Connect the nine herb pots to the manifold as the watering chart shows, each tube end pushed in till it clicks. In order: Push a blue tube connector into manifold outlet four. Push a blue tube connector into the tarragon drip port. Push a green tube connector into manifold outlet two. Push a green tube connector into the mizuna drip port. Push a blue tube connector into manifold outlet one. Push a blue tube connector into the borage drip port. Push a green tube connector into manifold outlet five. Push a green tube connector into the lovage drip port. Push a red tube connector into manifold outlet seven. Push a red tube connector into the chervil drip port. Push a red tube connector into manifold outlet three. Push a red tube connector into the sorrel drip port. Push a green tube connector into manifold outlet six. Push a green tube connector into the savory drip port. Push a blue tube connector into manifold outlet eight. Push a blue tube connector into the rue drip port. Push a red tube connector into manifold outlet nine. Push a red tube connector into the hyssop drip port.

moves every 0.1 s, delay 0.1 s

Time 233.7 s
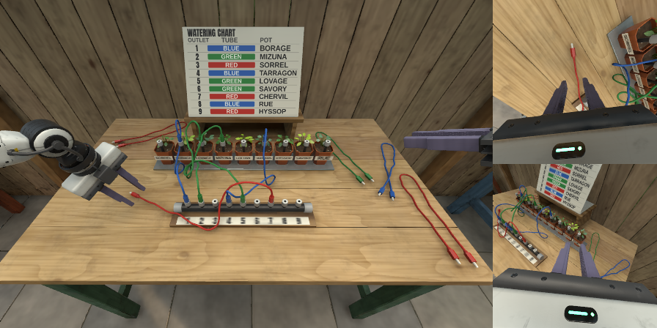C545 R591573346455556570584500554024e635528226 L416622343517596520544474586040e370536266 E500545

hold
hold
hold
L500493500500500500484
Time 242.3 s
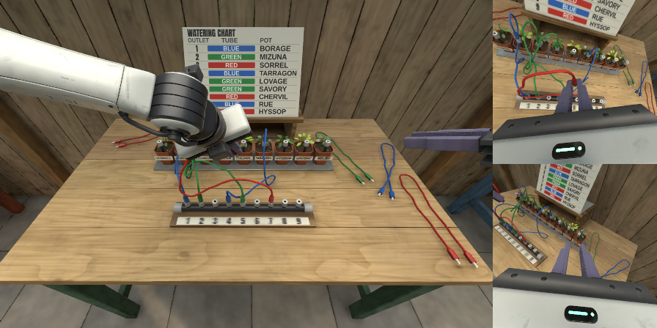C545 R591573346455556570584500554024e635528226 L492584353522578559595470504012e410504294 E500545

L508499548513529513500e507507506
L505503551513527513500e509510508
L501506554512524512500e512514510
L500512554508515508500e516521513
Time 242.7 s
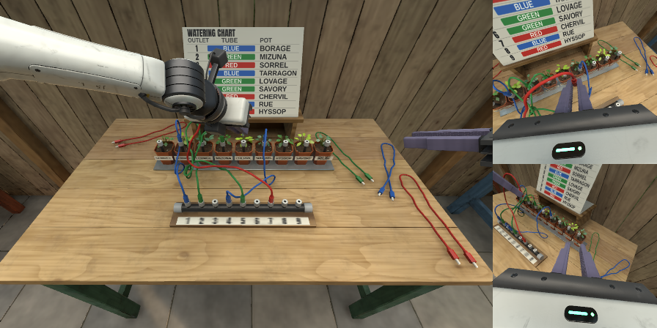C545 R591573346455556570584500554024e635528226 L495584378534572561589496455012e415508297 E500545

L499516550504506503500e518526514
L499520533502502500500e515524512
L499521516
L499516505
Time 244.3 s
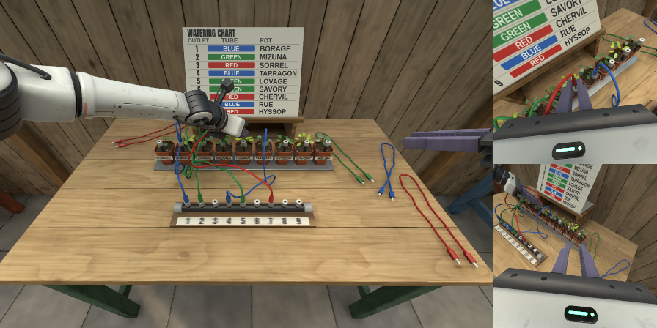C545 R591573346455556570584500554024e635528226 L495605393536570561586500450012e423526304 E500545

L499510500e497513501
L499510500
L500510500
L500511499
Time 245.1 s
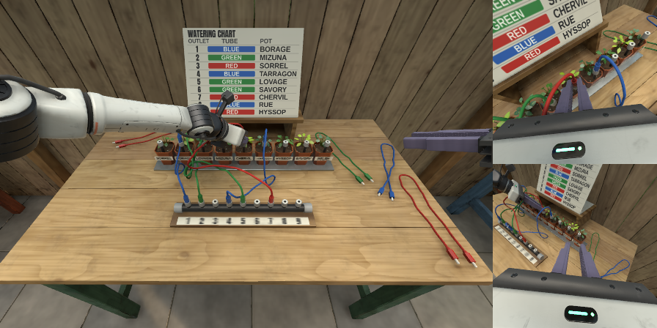C545 R591573346455556570584500554024e635528226 L495611394536569562586500450012e423532305 E500545

hold
L500506499
L500502499
L500501499
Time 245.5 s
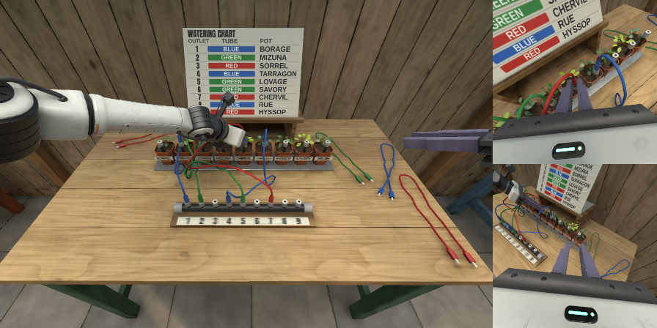C545 R591574346455556570584500554024e635528226 L495611394536569562586500450012e422532305 E500545

hold
hold
L500501499500500500514
L500501499499500500512
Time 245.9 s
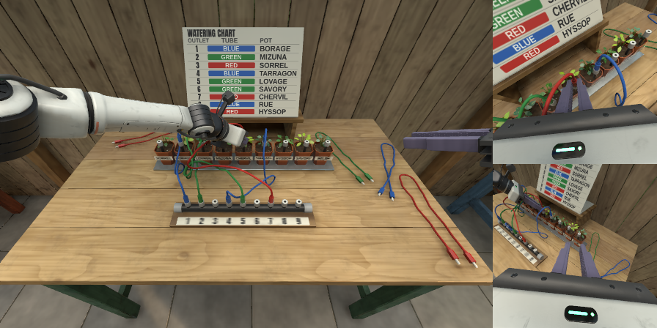C545 R591573346455556570584500554024e635528226 L495611394536570562586500450012e423532304 E500545

hold
hold
hold
hold
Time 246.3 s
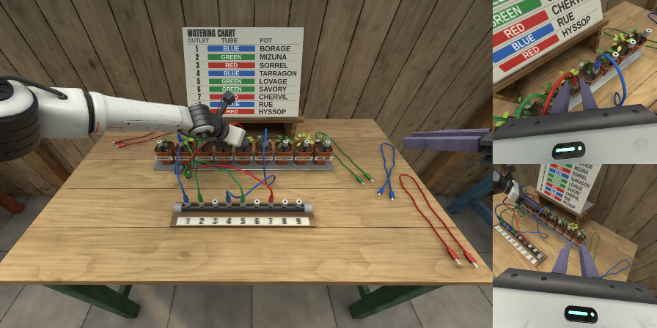C545 R591573346455556570584500554024e635528226 L495612393536571561586500450024e423532304 E500545

L498497498
L496493495
L494488491
L493483487
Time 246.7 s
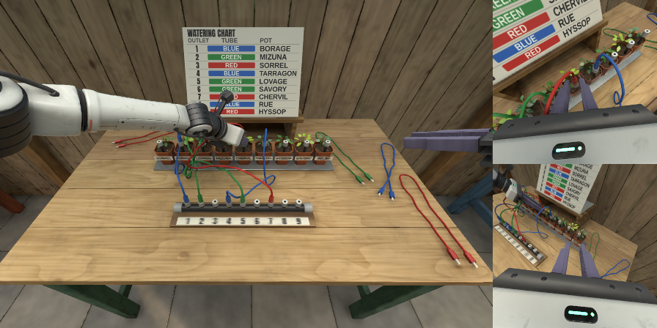C545 R591574346455556570584500554024e635528226 L494609391536570561586500450024e420529304 E500545

L493476487
L493469489
L495461491
L497454493500500500500
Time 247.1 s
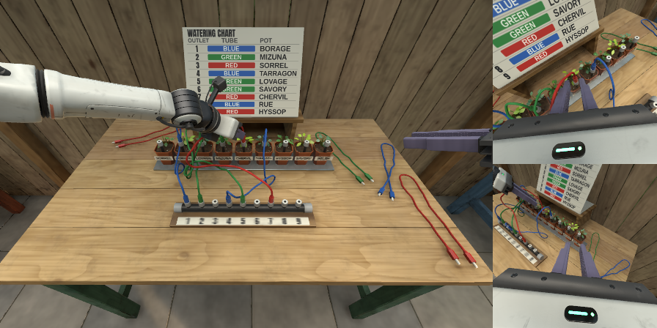C545 R591574346455556570584500554024e635528226 L491595386536570562586500450024e413520300 E500545

L494458495500495497500e491475490
L486472496498485492500
L479485496497476486500
L474493497497471481500
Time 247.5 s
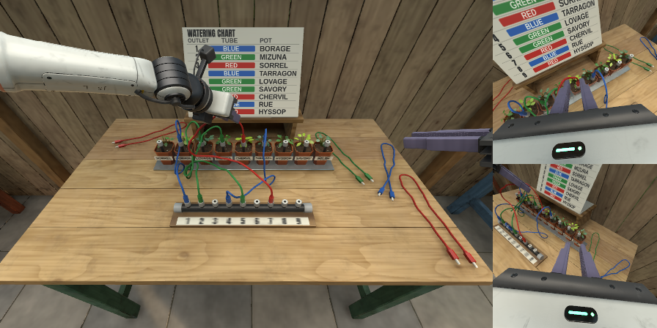C545 R591574346455556570584500554024e635528226 L485582384530568567594488469024e407513296 E500545

L470497497498469479500
L468500497498468477500
L467501497498469476500
L465503497499470476500
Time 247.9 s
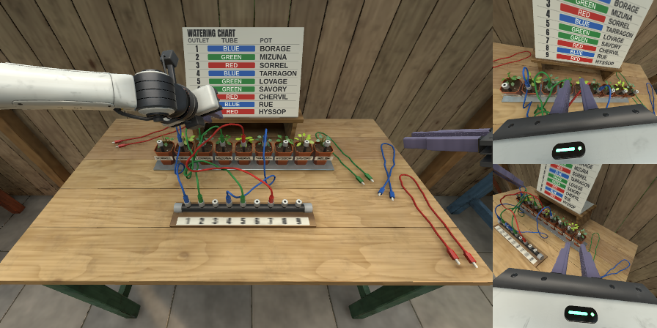C545 R591573346455556570584500554024e635528226 L471581382518562577589456514024e397520293 E500545

L464504497499471475500
L463505497500471474500
L462505497500472474500
L462506497500472474500e481516486
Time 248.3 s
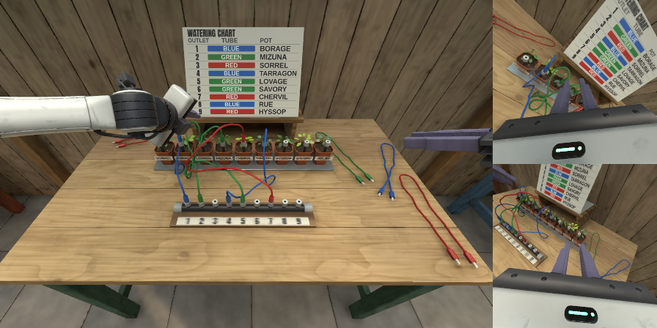C545 R591573346455556570584500554024e635528226 L455583381507557582552428546024e387530287 E500545

L462507497501472474500e484515487
L462507497501473474500e484516486
L461507497501473473500e486514485
L460508497502473473500
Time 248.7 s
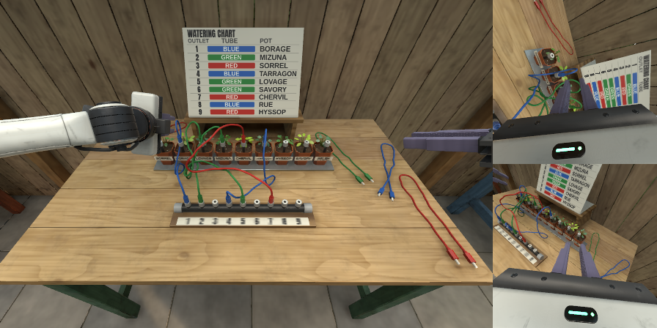C545 R591574346455556570584500554024e635528226 L438586379495556583497417556024e381537281 E500545

L461508497502473474500
L462508497502472474500
L462508497503472475500
L461509497503472475500
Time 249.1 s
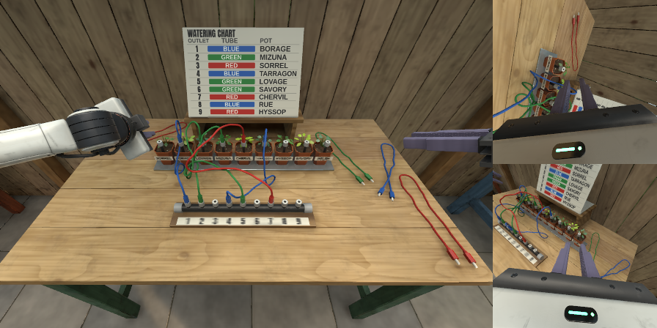C545 R591574346455556570584500554024e635528226 L421590378483558580444427540024e376542275 E500545

L462509497503472475500
L463509497504471476500e496503494
L465509497504470477500
L465509497504469478500
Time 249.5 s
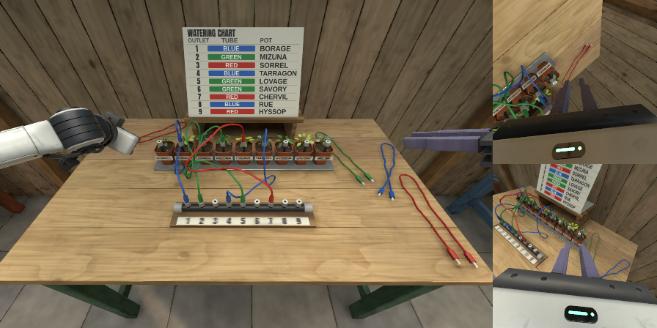C545 R591573346455556570584500554024e635528226 L404593377471562573411454504024e374544272 E500545

L466510497505468479520
L468510497506468480500
L471509497506468482500
L474508498506468484500
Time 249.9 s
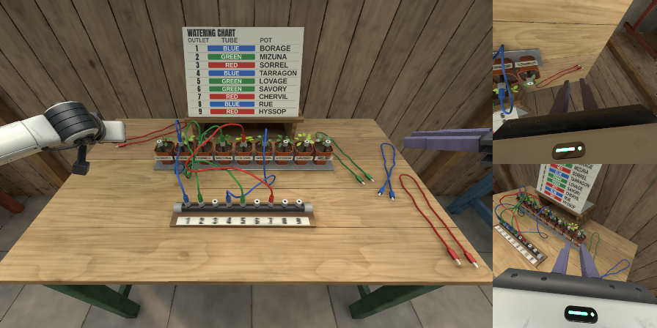C545 R591573346455556570584500554024e635528226 L390598375458567561411484457044e375547273 E500545

L480508498506472487500
L485507498504479491500
L490505499503488495500
L494504500501495498500
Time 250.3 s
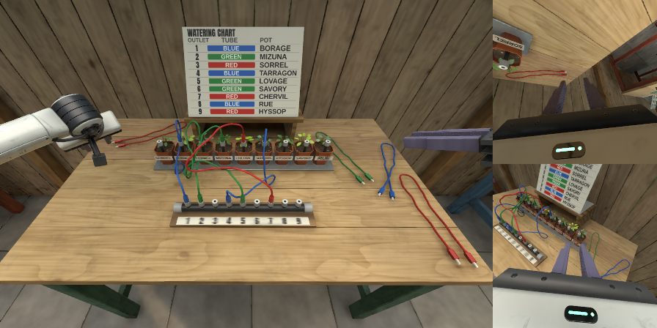C545 R591573346455556570584500554024e635528226 L383601375451571551428501430044e378550276 E500545

L497503500500499500500
hold
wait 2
L499501499
R501500500 L499500498 B501500499
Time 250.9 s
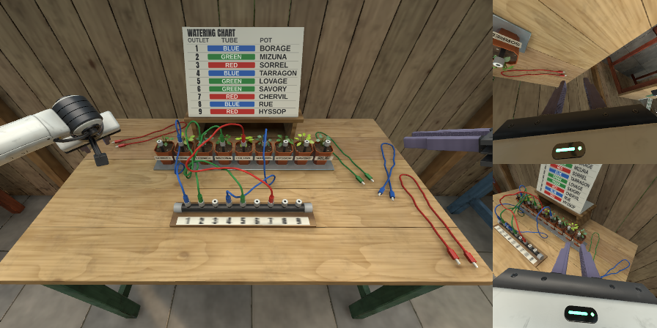C545 R591573346455556570584500554024e635528226 L382601375450571551429501429044e378550276 E500545

R501500499 L499500498 B501500497
R503500498500501500500 L498500497 B501500495
R503500497 L497500496500499500500 B502500494
R503500497 L495500494 B502500492
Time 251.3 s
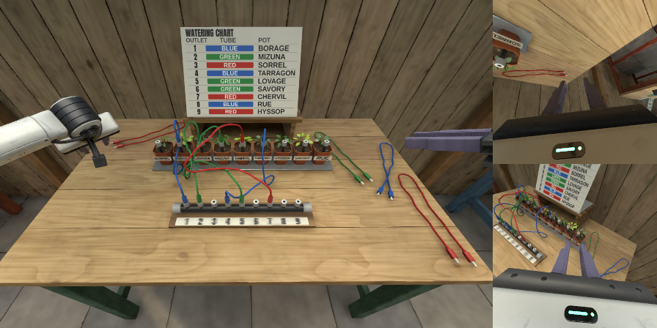C545 R592573346456556570585500553024e635527224 L381601373450571550429501429044e377550275 E500545

R503500499 L493500493500499500500 B503500491
R503500498500501500500 L492500491500498500500 B503500489
R503500498 L490500489500498500500 B504500488
R503500498 L489500487500498500500 B504500487
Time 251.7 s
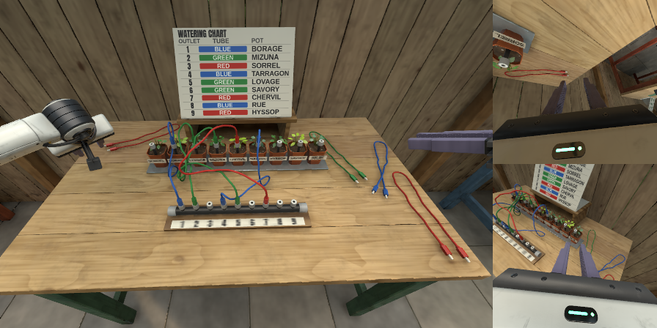C545 R593573345456556571585500553024e635525223 L378602370449571549431501428044e374549272 E500545

R503500498 L487500486500497500500 B505500486
R503500498500501500500 L486500484500497500500 B505500484
R503500498 L485500483499497500500e491492487 B505500483
R502500498 L485500481499497500500e491492486 B505500482
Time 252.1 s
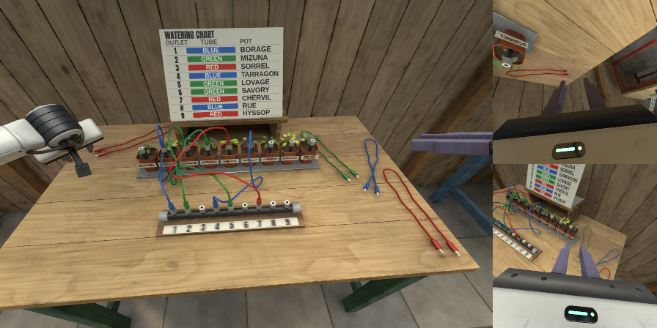C545 R595573344457556571585500552024e635524221 L373602363447570548434501425044e371547267 E500545

R502500498 L484500479500497500500 B506500481
R502501498500501500500 L483501478500497500500 B506500480
R502500499 L481500477500496500500 B506500479
R502500499 L481500475500496500500 B507499478
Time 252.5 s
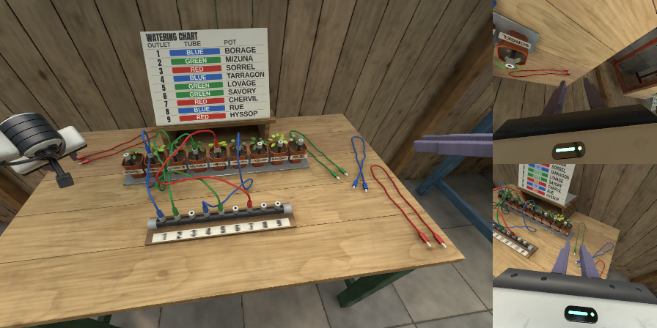C545 R596574343458556571586500551024e634524220 L365602354445570545437501422044e366545258 E500545

R502500499 L481500474500496500500 B507499478
L481500473499495500500 B507500477
R500500499 L479500471499495500500 B507500477
R500499499 L479500471500495500500 B507500476
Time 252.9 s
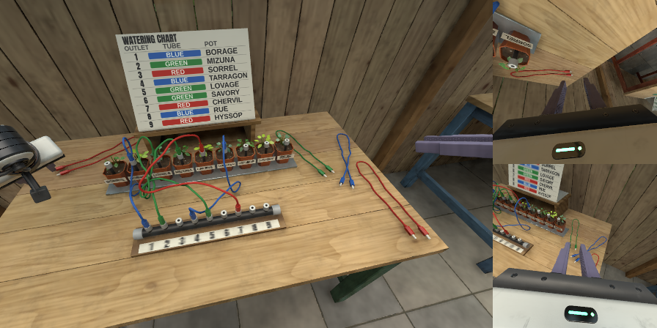C545 R596574343458556572586500551024e634523220 L357602342442571541443500418044e362542248 E500545

R501500499500501500500 L480500470500495500500 B507500476
L481500469500495500500 B508500476
L481500468500495500500 B508500476
R501500500 L481501468500495500500 B507500476
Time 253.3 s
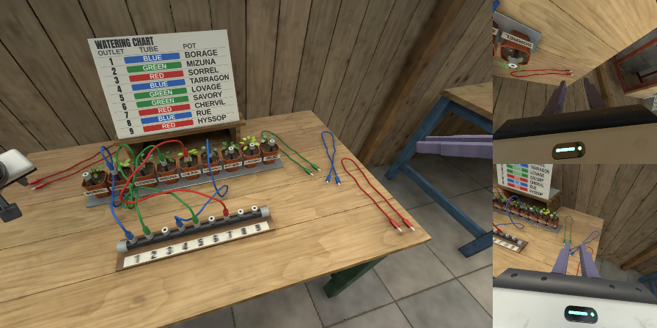C545 R596573342458556572586500550024e634523220 L348601329439570537449501414044e360538236 E500545

L482500468499496500500 B507500476
L483499467499495500500 B507500476
L483500467500495500500 B508500476
L484501467500495500500 B508500477
